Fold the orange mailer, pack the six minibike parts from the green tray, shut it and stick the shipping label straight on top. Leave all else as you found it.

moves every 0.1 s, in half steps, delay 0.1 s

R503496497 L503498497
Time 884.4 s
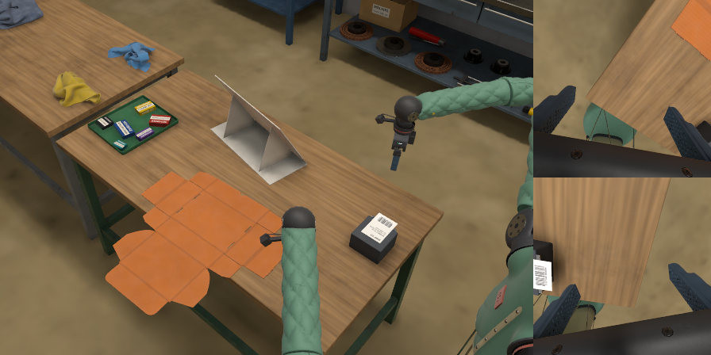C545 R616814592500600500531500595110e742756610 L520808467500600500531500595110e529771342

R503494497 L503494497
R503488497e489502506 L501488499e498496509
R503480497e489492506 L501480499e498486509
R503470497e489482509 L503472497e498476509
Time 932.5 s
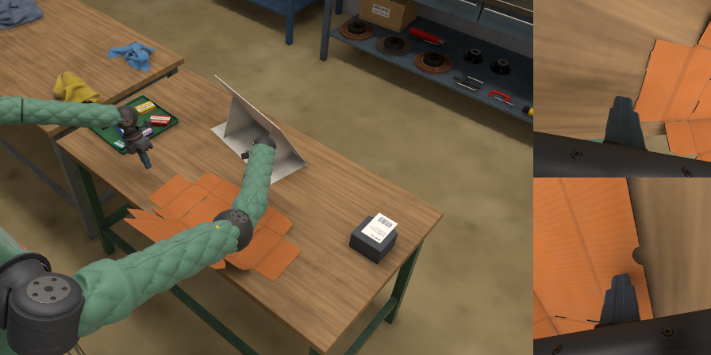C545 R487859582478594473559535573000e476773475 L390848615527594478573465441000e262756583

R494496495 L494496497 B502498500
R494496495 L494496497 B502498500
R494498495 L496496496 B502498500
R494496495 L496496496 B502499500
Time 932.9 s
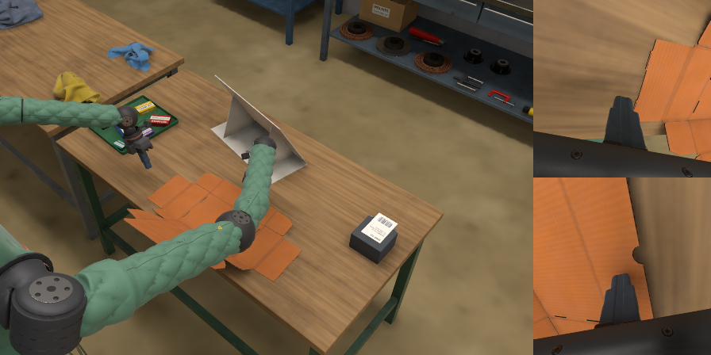C545 R487859582478594473559535573000e477773475 L390848615527594478573465441000e262755583

R494496495 B502499500
R494496495e470492533 L497496497
L498496496 B501499500
R498494496 L496496496
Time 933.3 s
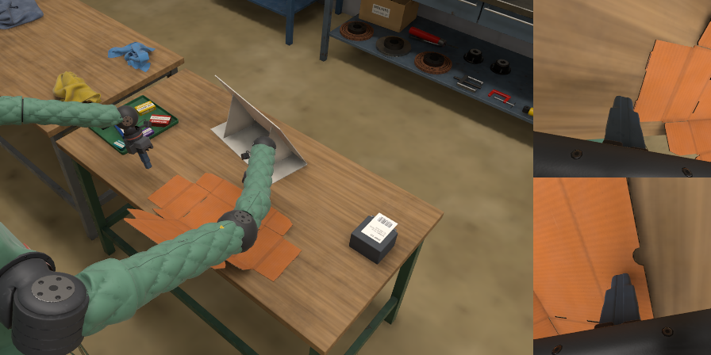C545 R487859582478594473559535573000e479773475 L390848615527594478573465441000e262755583

B501499500
R497496494
hold
L500496497
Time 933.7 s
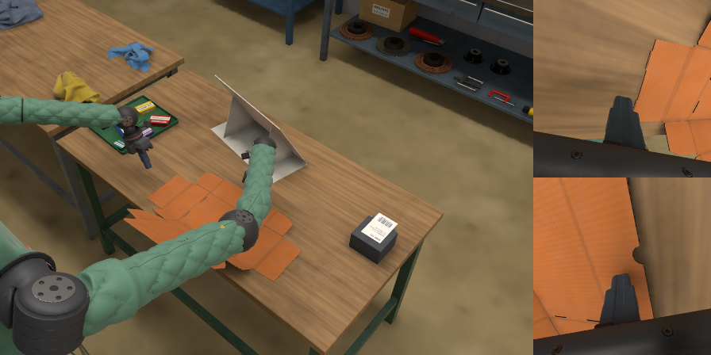C545 R487858582478594473559535573000e479773475 L390848615527594478573465441000e262755583

hold
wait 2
R500480494500500500524 L523498478502500504511
R504468493500500500540 L546498455505500507526
R518468489500500500540 L568498437508500510500
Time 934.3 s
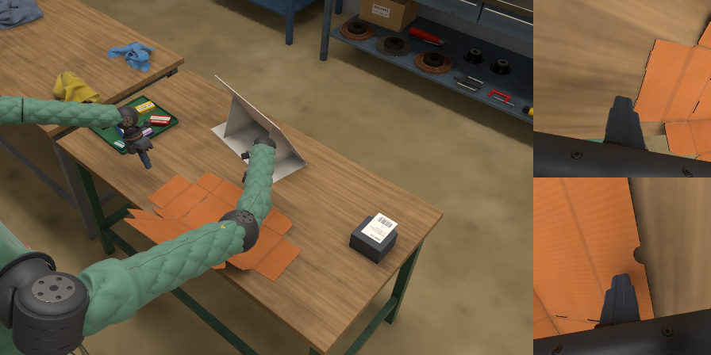C545 R487857582478594473559535573000e480772474 L391848614526594478573466441000e263755583

R529478483499498501540 L572500433508500512525e583512516
R535488483497498503528 L577502427508500512500e594512515
R533502481497500503500 L576500429508500512515e597512513
R519522485499500501500 L577500427508500512500e602514509
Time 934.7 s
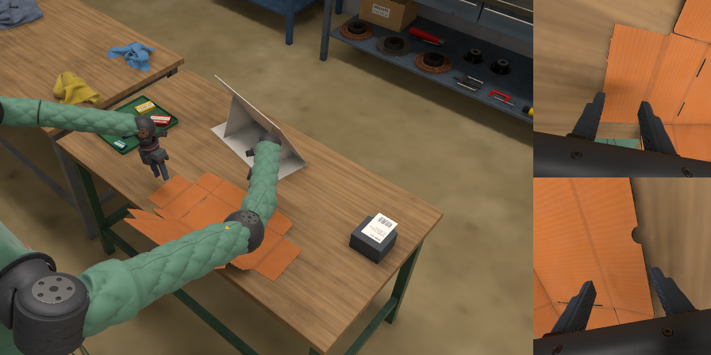C545 R493853580477593472558536573068e483770473 L406849601519597483576475440041e276757586

R505536488 L577500427509500514515e608516506
R497526494 L576500429509500514500e609516502
L577498430508500512516e610514498
L576500429508500512500e612514493
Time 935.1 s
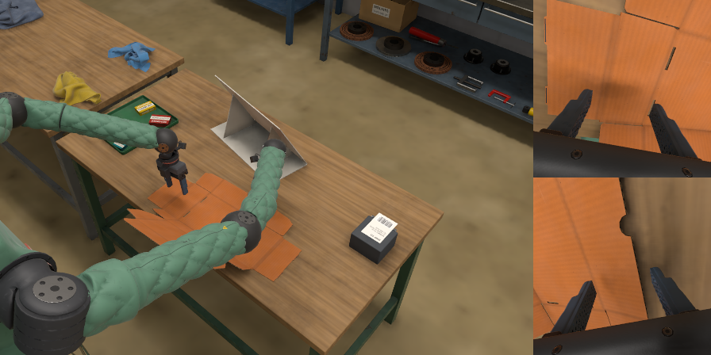C545 R495859578476593471558538573068e481772474 L420850588510599488577485439072e295758587

L576500429508500512516e616514489
L576500429508500512500e617512485
L573504432508502512506
L561526442506502511500
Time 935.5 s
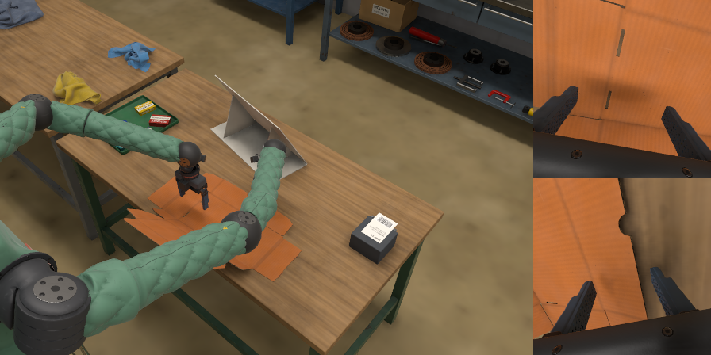C545 R495859578477593471558537573068e481772474 L436850573501600494578495438104e317759586

L542544460505500507500
L519550479
L504542493
L497532497
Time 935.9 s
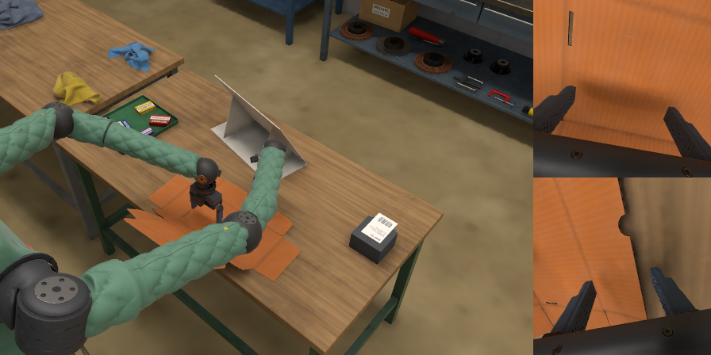C545 R495859578477593471558537573068e481772474 L448858563494600498578503438110e331764582

L499522499
L500514500e518510492
L500518500
hold
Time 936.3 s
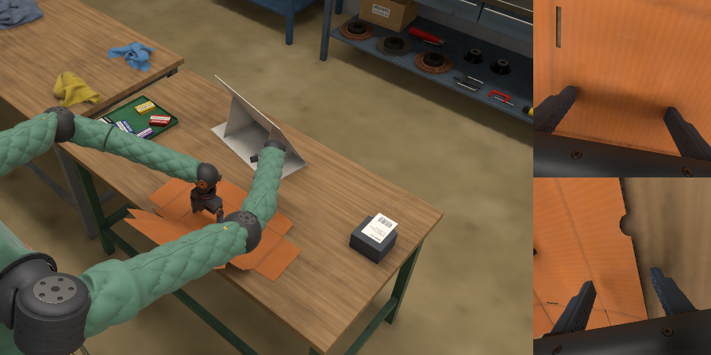C545 R495859578477593471558537573068e481772474 L448863563496600497578502437109e332767581

L499516499
hold
hold
R495500490
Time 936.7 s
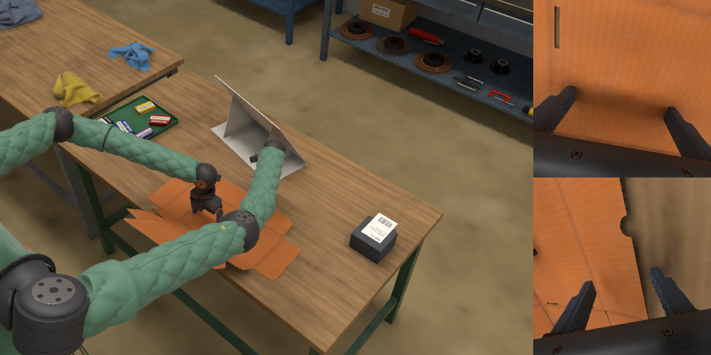C545 R495859578477593471558537573068e480772475 L448863563497600496578500437109e331767581

R489502485500498500500
R488502481
R488496484
R491488486
